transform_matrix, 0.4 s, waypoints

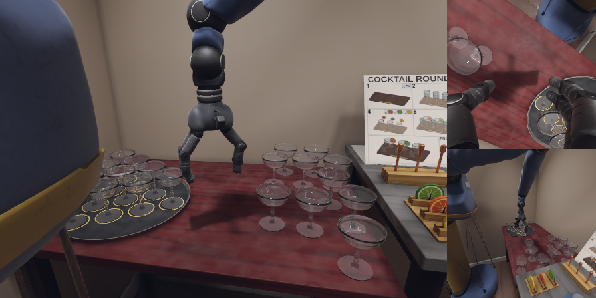R 588 -153 169, 0 0 -100, -47 88 0, 104, tips 0 -64 177, 15 63 178, -15 62 178. Camera -13 -315 446, 92 20 -34, 21 -98 -3
matrix: -0.885 -0.466 0.004 0.588 -0.466 0.885 0.000 -0.153 -0.003 -0.002 -1.000 0.169; gripper: 0.104; thumb: 0.000 -0.064 0.177; index: 0.015 0.063 0.178; middle: -0.015 0.062 0.178

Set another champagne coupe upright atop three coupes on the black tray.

matrix: -0.708 -0.706 0.002 0.614 -0.706 0.708 -0.005 -0.306 0.002 -0.005 -1.000 0.141; thumb: 0.000 -0.063 0.177; middle: -0.015 0.061 0.178
